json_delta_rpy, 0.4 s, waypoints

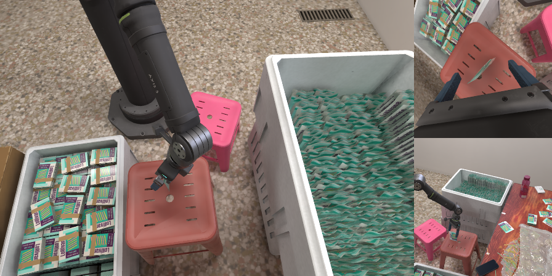R 603 -297 544, -32 -24 -92, -20 96 -18, 110. Camera 849 -394 1193, -31 36 -88, 75 66 0

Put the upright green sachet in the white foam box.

{"arm": {"position": {"x": -5.1, "y": -0.4, "z": 5.0}, "rotation": {"roll": 4.5, "pitch": -11.4, "yaw": -23.2}}}
